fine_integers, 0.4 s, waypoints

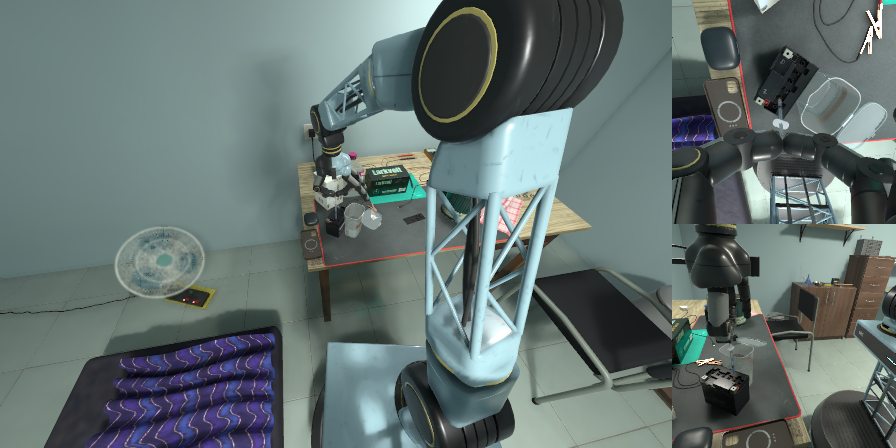R 641 227 958, 1 -7 -100, 9 -99 7, 0, tips 0 -13 157, 30 108 169, 0 9 160, -30 108 169. Base. Head 2 48. Camera 19 206 1496, 67 2 -74, 3 -100 0
64143,22750,95795,30711,1349,151,0,0,-1309,15722,3034,10795,16924,0,856,15995,-3034,10798,16938,0,0,0,338,8392

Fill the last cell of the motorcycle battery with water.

64143,22750,94395,30653,1283,167,0,0,-1009,15501,3034,10858,16914,0,524,15865,-3034,10826,16937,-11,1,2,353,8392
